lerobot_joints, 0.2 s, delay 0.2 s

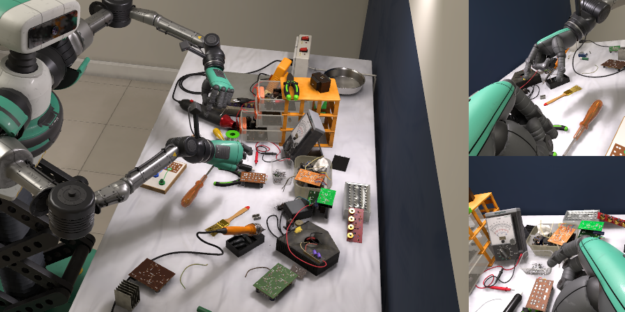R joints 93 35 -86 98 53 -34 94, 613 75 149, 1 76 -65, 100 2 3, 53, tips 15 0 125, 15 93 126, 6 44 74, -10 40 66, -22 39 60. L joints 124 76 -119 96 -24 55 127, 512 240 157, -17 -52 -84, -62 72 -32, 0, tips 21 -44 80, 17 -47 124, 6 -43 74, -10 -40 66, -22 -38 60. Torso joints 152. Base. Camera 787 -1329 1181, -10 80 -59, 99 15 4
{"right_j1.pos": 93.3, "right_j2.pos": 34.7, "right_j3.pos": -85.8, "right_j4.pos": 98.1, "right_j5.pos": 52.6, "right_j6.pos": -34.0, "right_j7.pos": 94.4, "right_grip.pos": 56, "right_thumb_x.pos": 15.2, "right_thumb_y.pos": -0.1, "right_thumb_z.pos": 124.5, "right_index_x.pos": 15.0, "right_index_y.pos": 92.8, "right_index_z.pos": 125.6, "right_middle_x.pos": 6.4, "right_middle_y.pos": 43.5, "right_middle_z.pos": 74.3, "right_ring_x.pos": -9.7, "right_ring_y.pos": 40.1, "right_ring_z.pos": 65.9, "right_little_x.pos": -21.6, "right_little_y.pos": 39.3, "right_little_z.pos": 59.6, "left_j1.pos": 123.5, "left_j2.pos": 75.7, "left_j3.pos": -118.7, "left_j4.pos": 95.6, "left_j5.pos": -23.6, "left_j6.pos": 55.4, "left_j7.pos": 127.2, "left_grip.pos": 0, "left_thumb_x.pos": 20.6, "left_thumb_y.pos": -44.5, "left_thumb_z.pos": 80.0, "left_index_x.pos": 17.4, "left_index_y.pos": -47.4, "left_index_z.pos": 124.4, "left_middle_x.pos": 6.4, "left_middle_y.pos": -43.3, "left_middle_z.pos": 74.3, "left_ring_x.pos": -10.3, "left_ring_y.pos": -40.1, "left_ring_z.pos": 66.1, "left_little_x.pos": -22.3, "left_little_y.pos": -38.3, "left_little_z.pos": 60.2, "t1.pos": 152.4, "forward.pos": 0.0, "left.pos": 0.0, "turn_left.pos": 0.0}

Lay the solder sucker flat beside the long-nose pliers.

{"done": true}
